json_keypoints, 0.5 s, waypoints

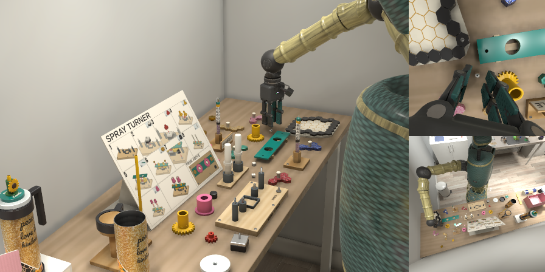R 888 -291 57, -1 0 -100, -7 100 0, 32. Base. Camera -673 1050 926, 76 -50 -41, -56 -83 -3
{"arm": {"points": [888.9, -291.1, 176.5, 889.5, -317.5, 56.6, 885.7, -265.3, 56.5]}, "base": [0.0, 0.0, 0.000]}

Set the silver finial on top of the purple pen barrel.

{"arm": {"points": [888.6, -291.4, 165.0, 889.6, -317.7, 45.1, 885.8, -265.6, 45.0]}, "base": [0.1, 0.0, 0.000]}
